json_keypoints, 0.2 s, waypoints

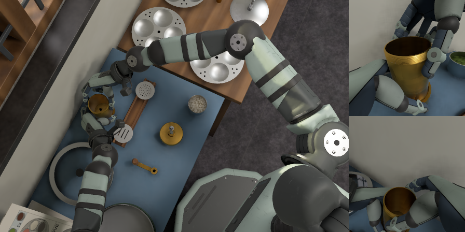R 615 -5 88, -22 57 -79, 94 35 0, 58, tips 12 -2 105, 20 69 106, 5 69 106, -9 34 56. L 609 -1 16, 13 -66 -74, -98 -20 0, 64, tips 13 0 105, 19 -77 106, 6 -77 105, -9 -36 46. Base. Camera 252 125 1272, 13 -19 -97, -80 -61 1
{"right": {"points": [640.9, -73.6, 182.9, 578.6, -18.6, 88.0, 651.4, 8.7, 87.8], "thumb": [12.3, -1.6, 104.8], "index": [20.0, 69.0, 105.8], "middle": [5.4, 68.6, 105.7], "ring": [-8.5, 33.7, 55.6]}, "left": {"points": [592.5, 77.9, 104.6, 567.5, -9.5, 15.7, 649.9, 7.4, 15.7], "thumb": [13.3, -0.2, 104.8], "index": [18.9, -76.8, 105.9], "middle": [6.2, -77.1, 105.5], "ring": [-8.7, -36.3, 46.4]}, "base": [0.0, 0.0, 0.000]}

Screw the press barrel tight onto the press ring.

{"right": {"points": [609.4, -79.2, 182.1, 574.2, -3.9, 87.3, 651.5, -7.9, 87.0], "thumb": [12.3, -2.6, 104.8], "index": [20.0, 65.0, 105.8], "middle": [5.3, 70.3, 105.6], "ring": [-8.5, 33.8, 55.1]}, "left": {"points": [593.5, 77.8, 102.8, 574.4, -8.4, 14.5, 642.0, 5.1, 13.6], "thumb": [16.0, -39.6, 99.7], "index": [17.0, -57.9, 105.7], "middle": [6.2, -57.1, 102.5], "ring": [-8.7, -35.8, 46.8]}, "base": [0.2, 0.2, -0.001]}
